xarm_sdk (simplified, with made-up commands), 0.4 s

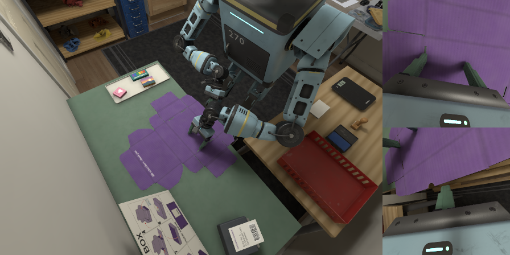R 289 17 -3, 58 33 -74, -2 -91 -41, 0. L 485 116 18, 36 -4 -93, -11 -99 0, 90. Base. Camera 789 378 857, -35 -34 -87, -75 66 4
right.set_servo_cartesian([289.0, 16.7, -3.5, -151.0, -31.7, -17.4])
right.set_gripper_position(0)
left.set_servo_cartesian([485.3, 115.8, 17.6, 179.9, -21.5, -6.1])
left.set_gripper_position(692)
base.move(0.0, 0.0, 0.0)

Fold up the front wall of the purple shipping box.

right.set_servo_cartesian([309.2, 23.5, -0.8, -151.0, -31.7, -16.9])
left.set_servo_cartesian([482.2, 118.9, 7.8, 179.5, -20.5, -5.4])
left.set_gripper_position(695)
base.move(0.0, -0.1, 0.0)
